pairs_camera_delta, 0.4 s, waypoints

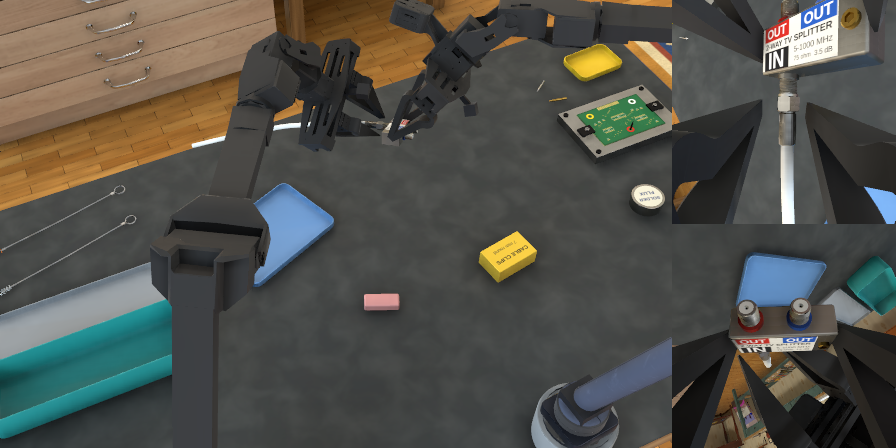R 85 -135 1130, -62 57 54, -30 45 -84, 54. L 51 -139 1162, 63 33 70, -26 94 -22, 26. Camera 1007, -4 -63 -77

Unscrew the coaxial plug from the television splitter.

R: position x=-1 y=+1 z=-2 rotation rx=+0.0 ry=-0.3 rz=-0.1 grip=-10 | L: position x=+0 y=+1 z=+3 rotation rx=+0.3 ry=+0.0 rz=+0.3 grip=+5
